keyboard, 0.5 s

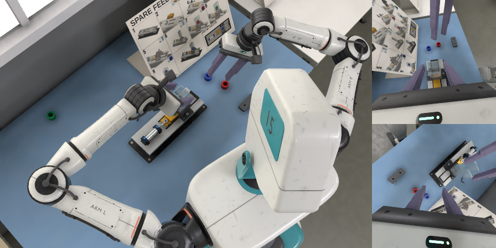R 158 1037 613, -35 93 -11, -94 -35 4, 55. L 28 1023 530, 44 77 47, 73 0 -69, 62. Base. Camera 1197, 4 92 38, 100 -4 0

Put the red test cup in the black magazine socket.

R> d35 f58 w32 i5 q1 l16 L> a78 r41 s31 q11
